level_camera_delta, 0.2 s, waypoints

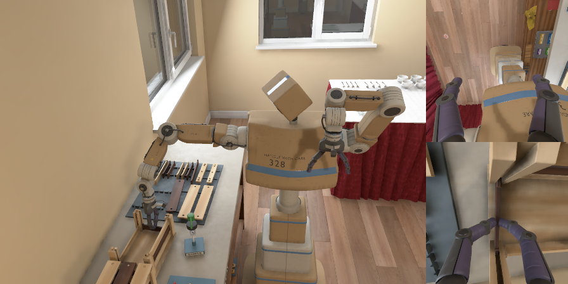R -360 1218 1304, 5 99 -12, -26 -11 -96, 0, tips 0 -8 145, 0 9 146. L 406 832 1160, 0 100 0, -99 0 16, 126, tips 0 75 146, 0 -74 147. Base. Camera 1271, -3 50 86, 100 6 0

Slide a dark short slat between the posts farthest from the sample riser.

R500501501500500500500t500507497i500488494 L500500500500500500500 B500500500
